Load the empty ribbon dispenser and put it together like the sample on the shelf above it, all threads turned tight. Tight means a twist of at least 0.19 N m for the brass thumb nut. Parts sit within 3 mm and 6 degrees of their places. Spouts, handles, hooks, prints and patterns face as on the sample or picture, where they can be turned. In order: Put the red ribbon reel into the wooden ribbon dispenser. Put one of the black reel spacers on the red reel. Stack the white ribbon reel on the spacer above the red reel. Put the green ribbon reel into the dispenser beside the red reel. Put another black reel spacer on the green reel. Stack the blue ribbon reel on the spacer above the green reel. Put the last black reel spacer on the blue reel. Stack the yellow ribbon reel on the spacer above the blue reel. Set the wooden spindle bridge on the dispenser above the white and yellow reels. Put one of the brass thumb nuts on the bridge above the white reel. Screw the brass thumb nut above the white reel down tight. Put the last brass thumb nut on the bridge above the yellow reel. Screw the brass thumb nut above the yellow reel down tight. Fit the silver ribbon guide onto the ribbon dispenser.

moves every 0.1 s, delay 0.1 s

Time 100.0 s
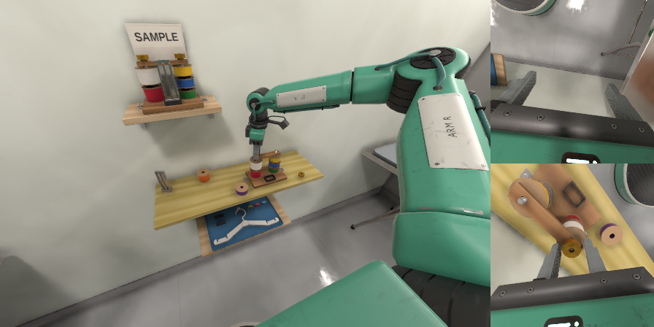C538 R512598388500600500493500400037e591520342 L371586263500600500407500463110e346564180 E479538

R501499499500449500500
R501499500500447501500e502510504
R501499500500448501500
R501499499501448500500
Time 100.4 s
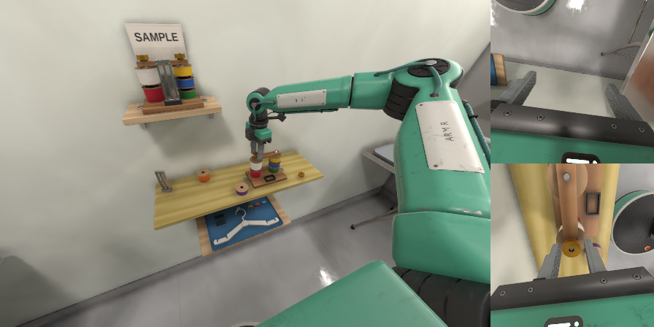C538 R512598389500600499564500423037e592524344 L371587263500600500407500463110e346564180 E479538

R501500499501447500500
R501499499501447501500e502507502
R502499499500447501500
R501499499500447500500
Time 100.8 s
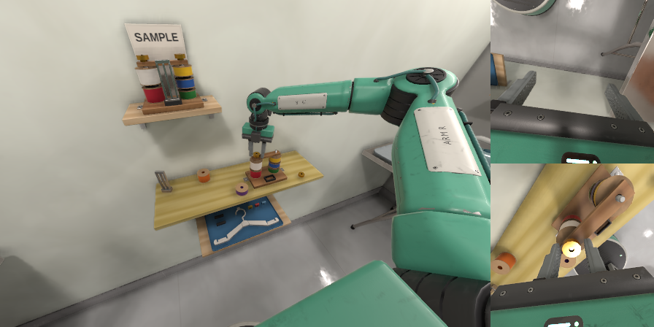C538 R512598388500600500600500491037e594528345 L371587263500600500407500463110e346564180 E479538

R501500499501448500500
R501499500501448501500e501507502
R501499499500447501500
R501499499500447500500
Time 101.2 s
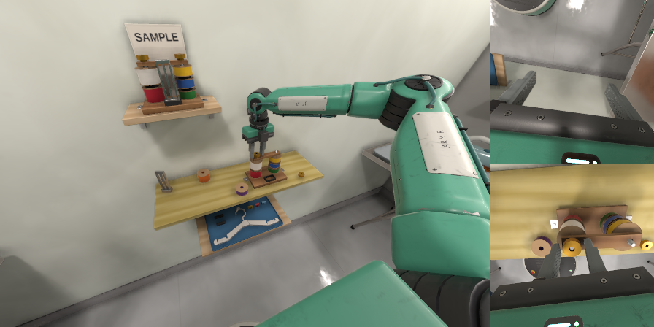C538 R512598388500600500577500564037e595532345 L371587263500600500407500463110e346564180 E479538

R501500499501448500500e500506502
R501499500501448500500
R501499499500447500500
R501499499500447500500
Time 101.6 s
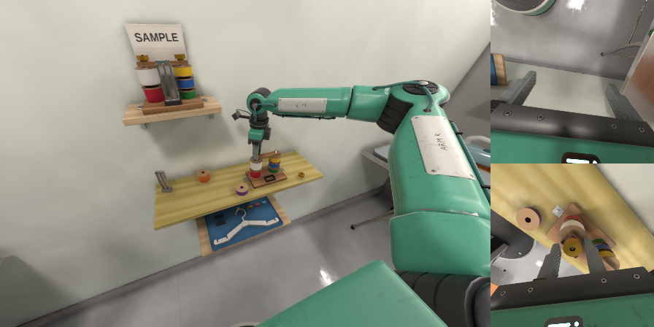C538 R512598388500600500519500598037e595534346 L371587263500600500407500463110e346564180 E479538

R501500499500447501500e499505502
R501500499500448501500
R501499500500447500500
R501499499500447500500
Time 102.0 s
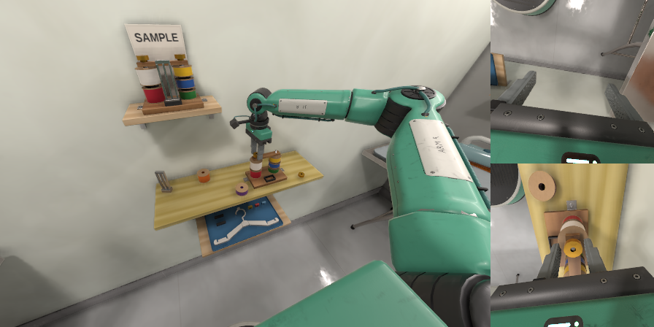C538 R512598388500600500436500577037e596537347 L371587263500600500407500463110e346565180 E479538

R501499499500447500500e499503501
R501499499501448501500
R501499499501447501500
R501500499500447500500
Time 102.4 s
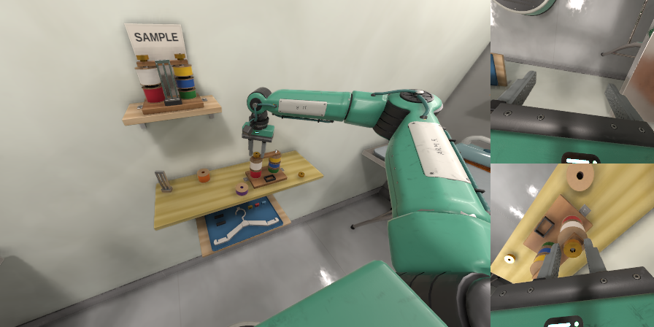C538 R512598388499600500400499509037e597539347 L371587263500600500407500463110e346564180 E479538

R501499500500448500500e497503502
R501499500500451500500
R501498499501468500500
hold
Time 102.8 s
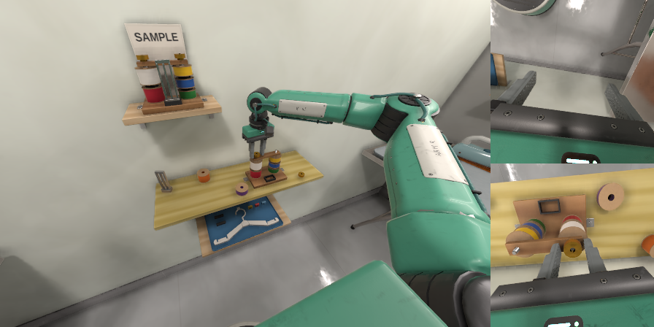C538 R512598388500600500416500446037e597541347 L371587263500600500407500463110e346564180 E479538

hold
hold
R501500500500500500485
hold
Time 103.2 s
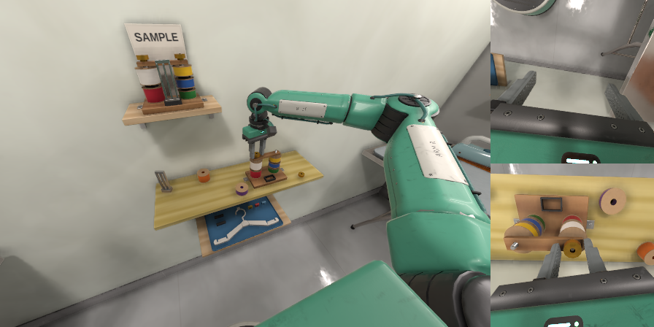C538 R512598388500600500416500445036e597541347 L371586263500600500407500463110e346564180 E479538

hold
hold
R501500499500512500494
R501500499500533500500
R501500499499547500500e497495500
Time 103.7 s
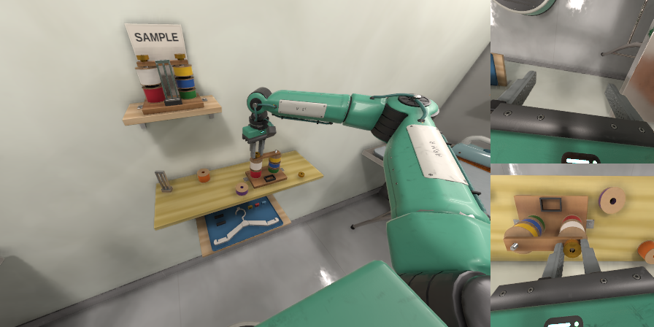C538 R512598388500600500410500457027e597541347 L371587263500600500407500463110e346564180 E479538

R501500499499552500500
R501500499500553500500
R502500499500553500500e498495500
R502500499499553500500
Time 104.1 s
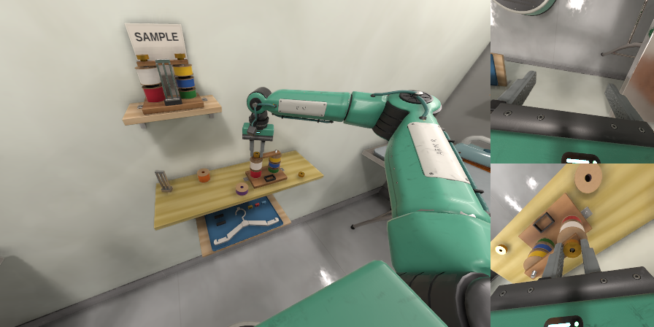C538 R512598388500600500405499532027e596538347 L371586263500600500407500463110e347564180 E479538

R502500499499553500500
R502500499499552500500e496494500
R502500499499552499500
R502500499499553499500
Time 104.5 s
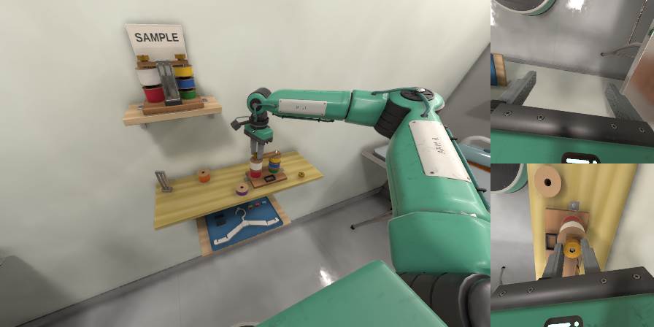C538 R511598389499600500455499589027e596536346 L371587263500600500407500463110e347564180 E479538

R503500499499553499500
R503500498499553500500e497493499
R503500498499553500500
R502500498499553500500
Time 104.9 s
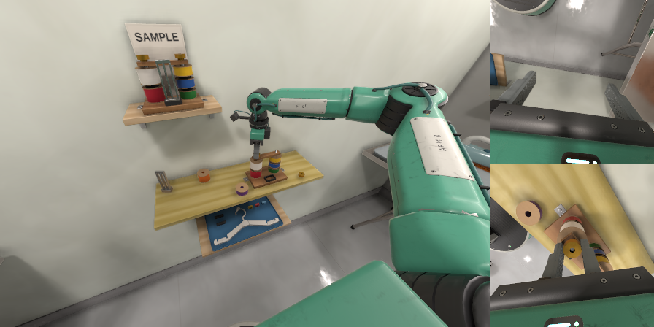C538 R512598389499600501531499595027e596533346 L371587263500600500407500463110e347564180 E479538

R502500498498553500500
R502500497498552500500e496493500
R502500497499552500500
R502500497499553500500
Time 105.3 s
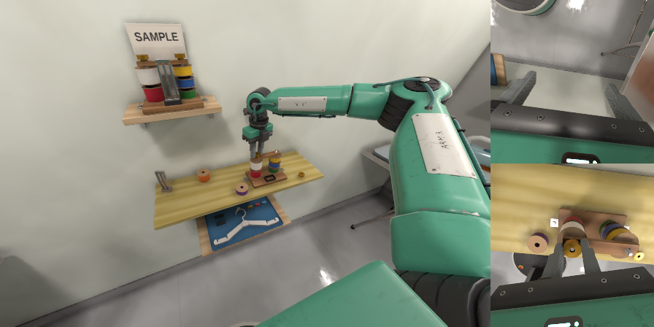C539 R512598389500600501585500553027e595531345 L371587263500600500407500463110e347564179 E479538

R502500497499553500500e496493499
R502500497499552500500
R501500497499553500500
R501500497499553500500e495492499
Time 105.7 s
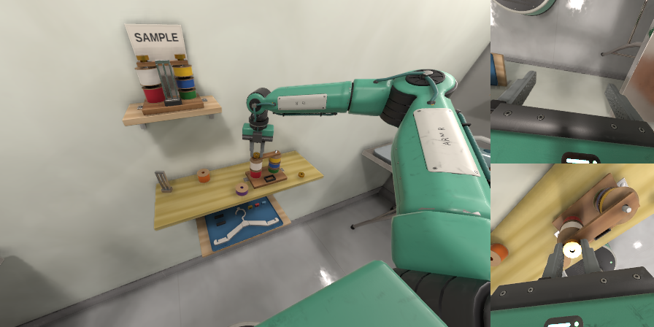C539 R512598389500600501595500468027e594527344 L371587263500600500407500463110e347565179 E479538

R501500497499552501500
R501500497499552501500
R501500497499553500500e494491498
R501500497499552500500
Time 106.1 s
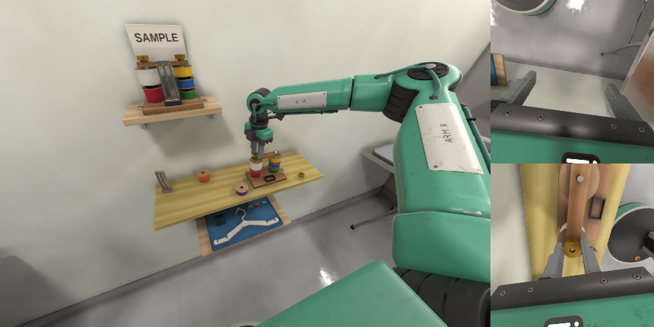C538 R512598389500600501553501415027e593525344 L371587263500600500407500463110e346565180 E479538

R500500498499552500500
R500500498499540500500
R500500498499521500500
hold
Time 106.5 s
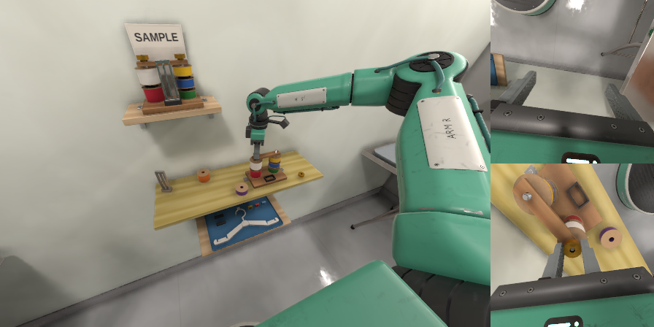C538 R512598389500600501485501401027e591520343 L371586263500600500407500463110e346564180 E479538

hold
R500500498499499501511
Re497499501
hold
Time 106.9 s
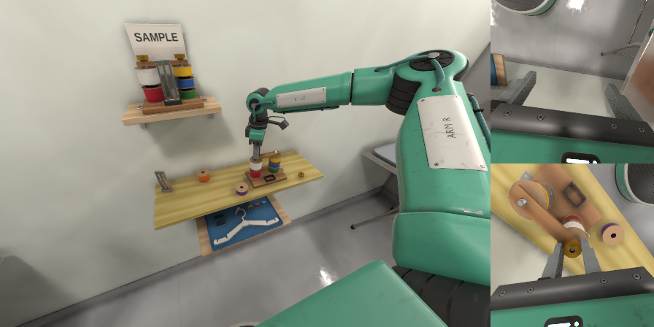C538 R512598389500600501479501402037e591520342 L371586263500600500407500463110e346564180 E479538

hold
R501499499500496500500
R502499499500478500500
R502499499500459500500
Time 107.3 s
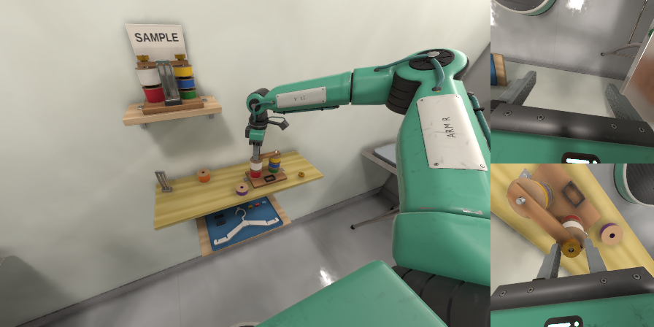C538 R512598388500600500486500401038e591521343 L371587263500600500407500463110e346564180 E479538

R501500500500450500500
R501500500500447500500e502509503
R501499499501447501500
R501499499501447501500
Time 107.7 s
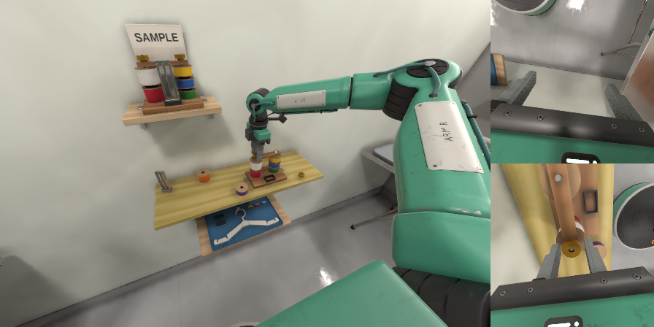C538 R512598388500600500556500417038e593525344 L371587263500600500407500463110e346564180 E479538

R501499499500448500500
R501500500500447500500e500508503
R501500499500447501500
R501499499501447501500
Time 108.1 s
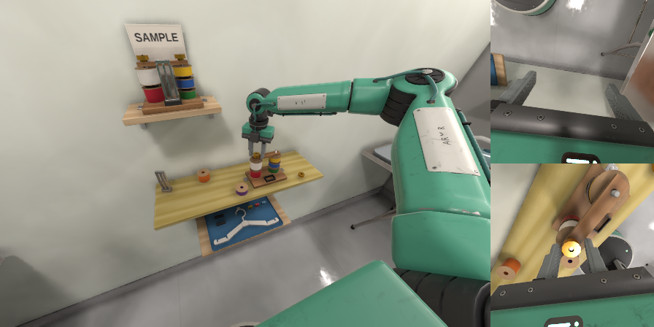C538 R512598388500600500596500472038e594528345 L371587263500600500407500463110e346564180 E479538

R501499499501447500500
R501499499501448500500e498506503
R501500499500447501500
R501499500500448501500
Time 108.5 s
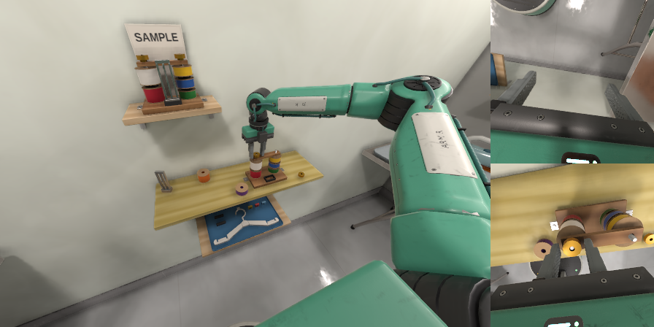C538 R512598388500600500582500557038e595532345 L371587263500600500407500463110e346564180 E479538

R501499500500448500500e499506502
R501500499501447500500
R500499499501447501500
R501499499500448500500e499505502
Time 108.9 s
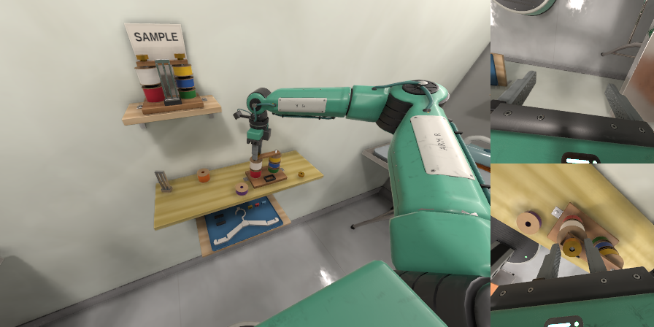C538 R512598388500600500519500598038e596535346 L371586263500600500407500463110e346564180 E479538

R501499499500447500500
R501500499500447500500
R501500499500448500500e501505501
R501499500500448501500
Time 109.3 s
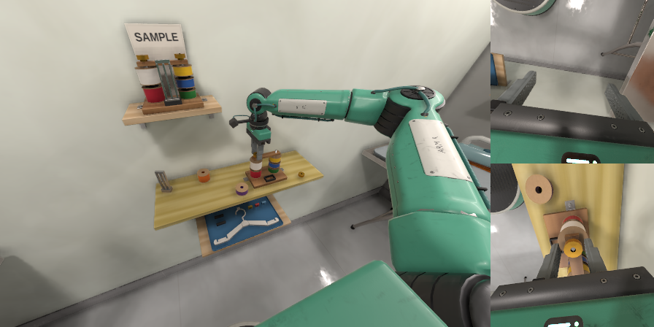C538 R512598388500600500444500583038e596537347 L371586263500600500407500463110e346564180 E479538

R501499499500447501500
R501499499501451500500e500504501
R501499499501469500500
R501499499500489500500
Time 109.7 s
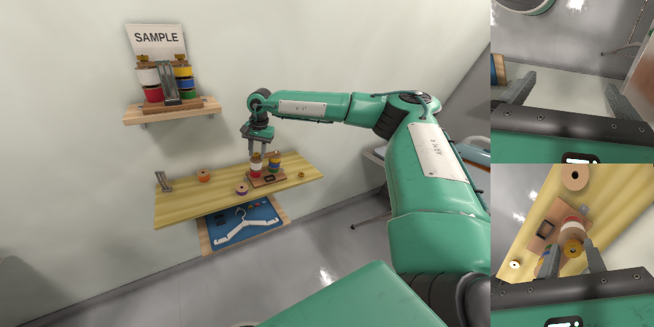C538 R512598388500600500405500530038e596539347 L371587263500600500407500463110e346564180 E479538

hold
hold
R500499500500500500484
R500499500500503500500
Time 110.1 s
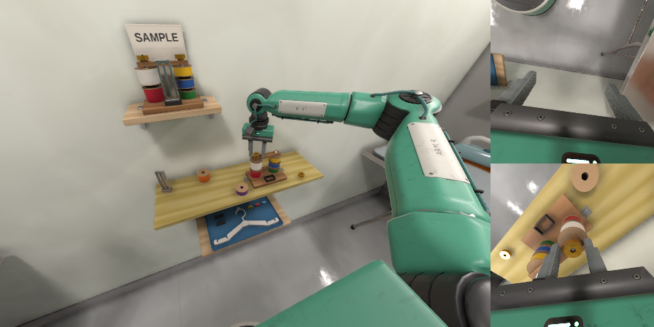C538 R512598388500600500402500520038e596539347 L371587263500600500407500463110e346564180 E479538

R500499499500521500500
R501499499500540500500
R501500499500549500500e497495500
R501500499500552500494
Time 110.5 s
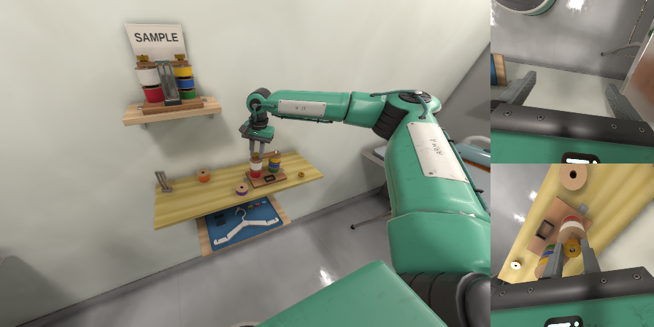C538 R511598389500600500417500556027e596538347 L371587263500600500407500463110e346564180 E479538

R501500499499552500500
R501500499499551500500e496494500
R501500499499551500500
R501500499499551500500
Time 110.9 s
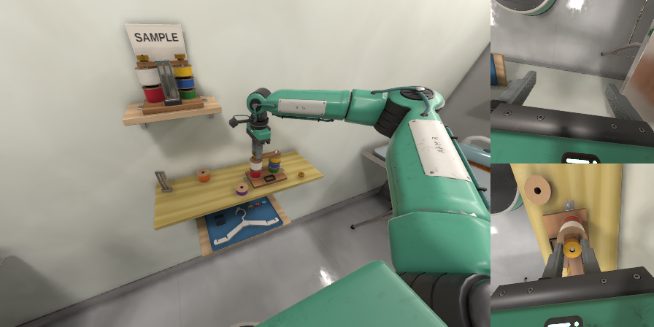C538 R511598389499600500480499598027e596535346 L371587263500600500407500463110e346564180 E479538

R501500499499550500500
R501500498499551500500e496494500
R501500498499552500500
R501500498499551500500
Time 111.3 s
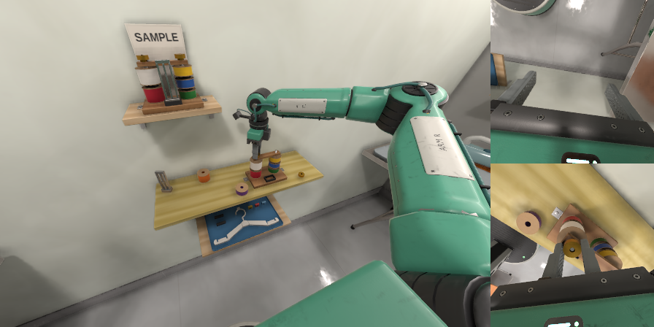C538 R511598389500600501552499585027e595533346 L371587263500600500407500463110e346564180 E479538

R501500498499551500500e496492499
R501500498499551500500
R501500498499551500500
R501500498499551500500
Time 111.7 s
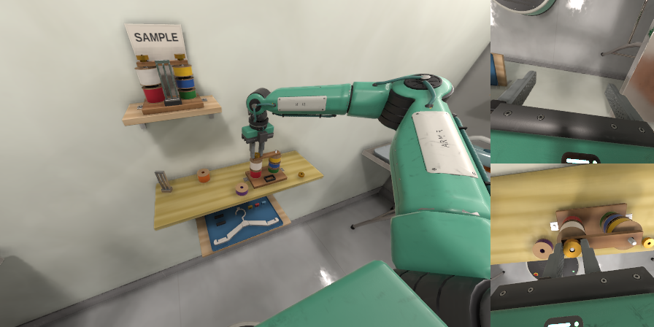C538 R512598389500600501596500527027e594530345 L371587263500600500407500463110e346564180 E479538

R500500499499553500500e496493499
R500500500499549500500
R501500499500530500500
R501499499500512500500
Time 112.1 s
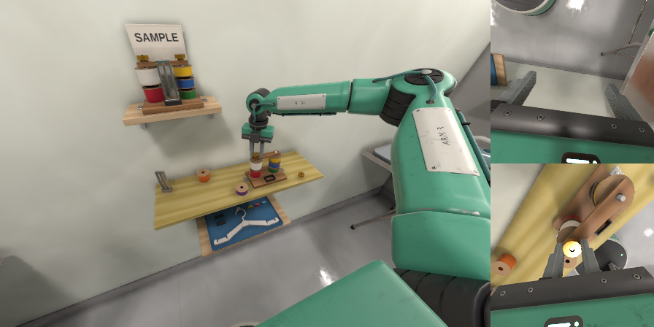C538 R511598389500600500591500458026e593527345 L371587263500600500407500463110e346564180 E479538

hold
hold
R501499499500501500513
hold
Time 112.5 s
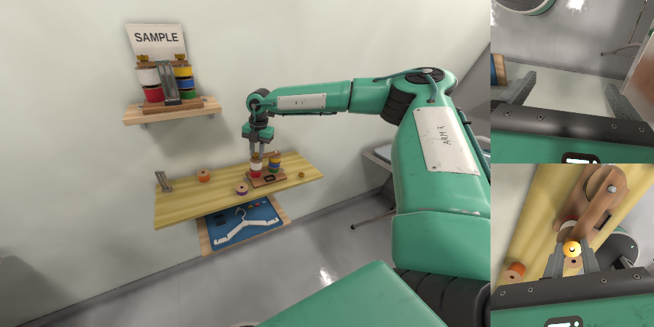C538 R511598389500600500589500455026e593527345 L371587263500600500407500463110e346564180 E479538

hold
hold
R501500500500497500500
R501500499500479501500
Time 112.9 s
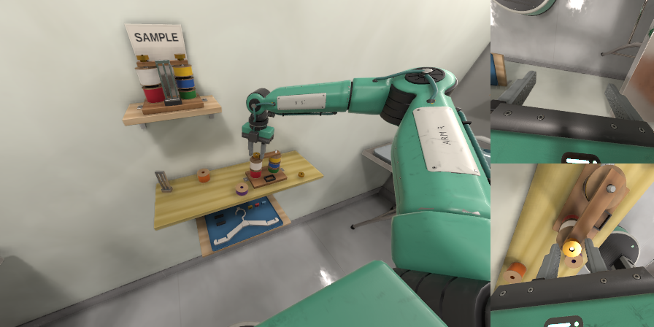C538 R512598389500600500589500454039e593527345 L371587263500600500407500463110e346564180 E479538

R501499499501460501500e500505502
R501499499501451500500
R501499499500449500500
R501500500500448500500
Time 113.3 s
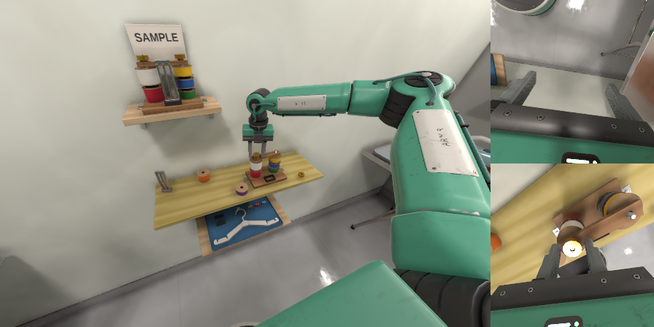C538 R511598388500600500598500521039e594530345 L371587263500600500407500463110e346564180 E479538

R501500500500448501500e500506502
R501500499500449501500
R501498499501449501500
R501499499501448500500
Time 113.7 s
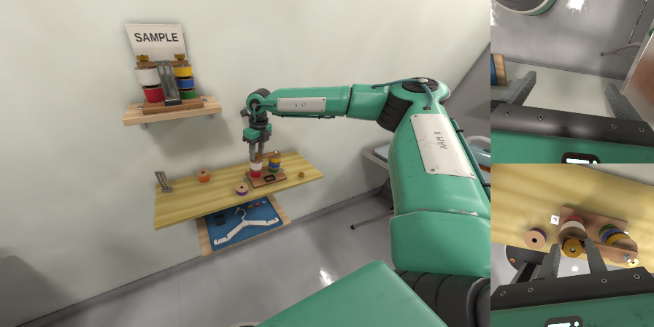C538 R511599388500600500564500577039e595532346 L371587263500600500407500463110e346564180 E479538

R502498498500452500500e500504501
R506489495500469500500
R513480491500487500500
R524483489500490501500
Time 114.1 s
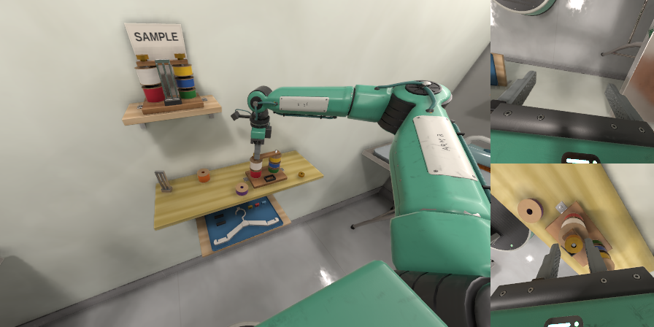C538 R514594387500600500511500599039e598533344 L371586263500600500407500463110e347564179 E479538

R534493489500485501500
R539503491500483500500
R538510494500482500500
R537515497500481500500
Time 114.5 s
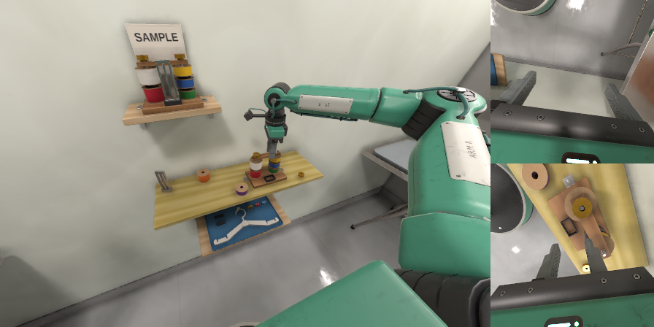C538 R529594383499600500487500599039e612537338 L371586263500600500407500463110e346564180 E479538

R535516498500481500500e524512486
R534517499500481500500e522511486
R534518500500481500500e521513486
R533520501500482500500e520514486
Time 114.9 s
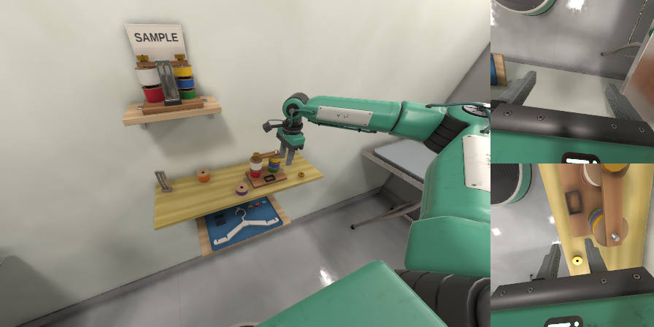C538 R544602383499600500459500591039e622543331 L371587263500600500407500463110e346564180 E479538

R532521502500482500500e517513487
R532522504500481500500
R530523506501481500500
R526523508501482500500
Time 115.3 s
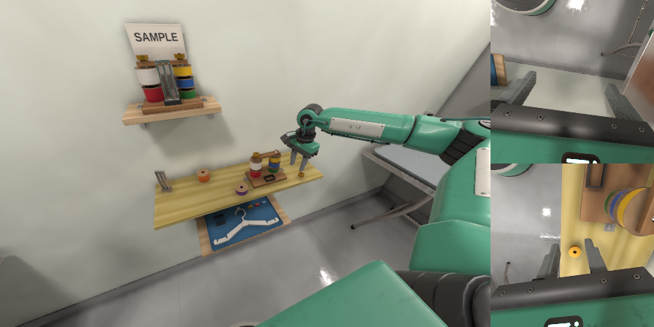C538 R556611385499600500438500579039e628547327 L371586263500600500407500463110e346564180 E479538

R522522510500483499500
R514518511500487499500
R507512510500491500500
R502505505
